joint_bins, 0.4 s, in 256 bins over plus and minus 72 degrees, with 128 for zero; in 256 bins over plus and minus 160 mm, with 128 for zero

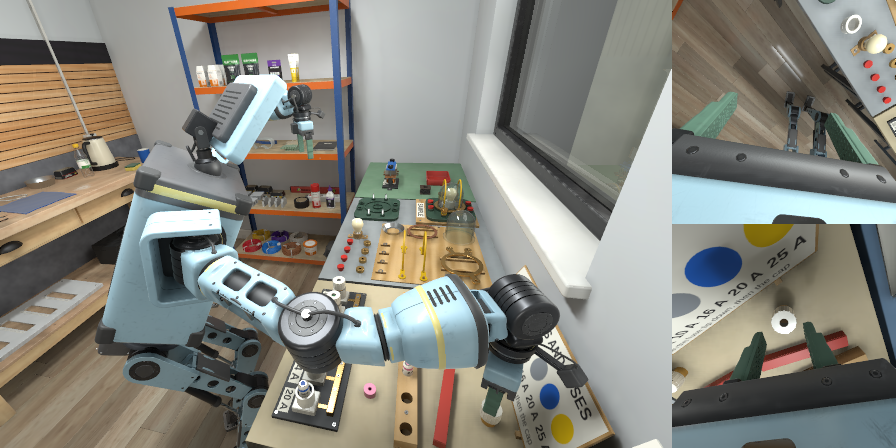R joints 109 64 -65 49 -104 99 -142, 520 -657 925, -1 0 -100, -82 -57 0, 47. L joints 160 47 -103 93 -61 106 -133, 479 282 1157, 0 0 -100, 0 -100 0, 110. Torso joints 378. Base. Camera 164 -874 1461, 30 83 -47, 93 -37 -6

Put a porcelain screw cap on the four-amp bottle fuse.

127 126 128 124 128 126 124 110 128 128 128 128 128 128 128 255 128 128 128 128
